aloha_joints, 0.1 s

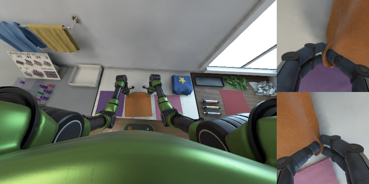R joints -13 12 74 18 -112 28, 487 -92 833, 15 3 -99, 96 -23 14, 0, tips 0 -12 145, 12 3 147, -12 3 146. L joints -8 7 80 20 -113 31, 468 135 833, 15 -1 -99, -92 -37 -14, 0, tips 0 13 145, 12 -3 147, -12 -3 146. Torso joints 748. Base. Head 3 66. Camera 94 3 1730, 41 2 -91, 5 -100 0
[-0.135, 0.117, 1.396, 0.341, -1.966, 0.547, 0.00, 0.000, 0.013, 0.145, 0.012, -0.003, 0.147, -0.012, -0.003, 0.146, -0.235, 0.203, 1.286, 0.314, -1.954, 0.493, 0.00, 0.000, -0.012, 0.145, 0.012, 0.003, 0.147, -0.012, 0.003, 0.146, 0.748, 0.000, 0.000, 0.000, 0.049, 1.151]

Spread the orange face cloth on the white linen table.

[-0.147, 0.020, 1.559, 0.322, -1.942, 0.523, 0.00, 0.000, -0.013, 0.131, 0.012, 0.018, 0.136, -0.012, 0.015, 0.136, -0.240, 0.097, 1.468, 0.302, -1.941, 0.465, 0.00, 0.000, 0.012, 0.132, 0.012, -0.017, 0.136, -0.012, -0.016, 0.136, 0.748, 0.000, 0.000, 0.000, 0.049, 1.151]
